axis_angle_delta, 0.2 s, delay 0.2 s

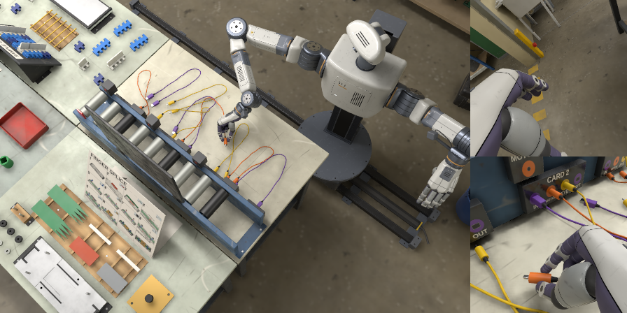R 512 -393 46, 55 26 -80, 41 -91 -1, 2, tips 14 34 125, 17 58 126, 6 44 65, -10 41 57, -21 41 52. L 450 399 417, 0 0 -100, -100 0 0, 96, tips 15 12 123, 21 -106 124, 4 -106 125, -13 -107 122, -28 -104 102. Base. Camera 1171 133 1880, -31 -22 -93, -52 85 -3

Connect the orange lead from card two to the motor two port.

right position: 3.3 -4.4 3.5; rotation: -0.02 0.04 -1.00 15.7; gripper: 0.0; thumb: 0.2 1.2 -0.3; index: 0.1 -1.2 -0.4; middle: 0.0 0.1 -0.2; ring: -0.1 0.1 -0.1; little: 0.0 0.1 -0.1
left position: 0.1 0.0 0.0
base: 0.0 0.0 0.0
